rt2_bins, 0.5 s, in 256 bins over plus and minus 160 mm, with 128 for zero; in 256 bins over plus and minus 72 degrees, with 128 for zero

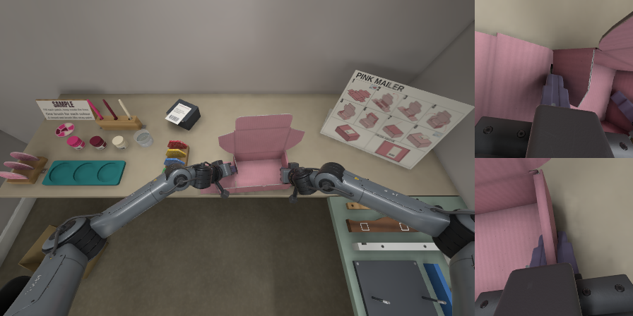R 550 -212 27, 57 5 -82, 8 -100 0, 13. L 553 22 28, 47 -48 -74, 6 -82 57, 0. Base. Head 0 62. Camera 224 0 752, 47 0 -88, 0 -100 0

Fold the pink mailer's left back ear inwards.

0 128 128 128 128 128 128 244 144 97 128 134 119 133 255 128 128 128 128 128
